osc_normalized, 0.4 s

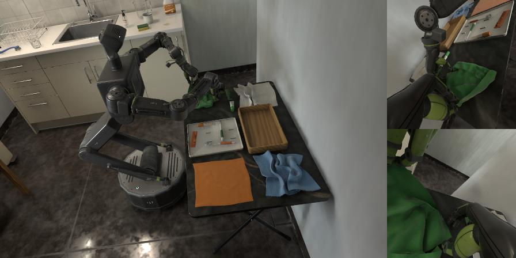R 546 73 17, -2 -5 -100, 38 92 -5, 33, tips 15 23 124, 24 71 125, 6 71 125, -10 40 67, -22 39 59. L 398 152 85, -1 0 -100, -82 57 1, 0, tips 14 -39 125, 24 -48 125, 7 -50 126, -10 -43 56, -22 -41 51. Base. Camera 547 -1335 1029, -10 74 -66, 99 0 -15

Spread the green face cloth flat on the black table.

[-0.021, 0.008, 0.041, 0.056, -0.030, -0.028, 0.30, 0.004, 0.013, 0.000, 0.000, 0.000, 0.000, 0.000, 0.000, 0.000, 0.000, 0.000, 0.000, 0.000, 0.000, 0.000, 0.000, 0.000, 0.000, 0.000, 0.000, 0.000, 1.00, 0.000, 0.000, 0.000, 0.000, 0.000, 0.000, 0.000, 0.000, 0.000, 0.000, 0.000, 0.000, 0.000, 0.000, 0.000, 0.000, 0.000, 0.000]
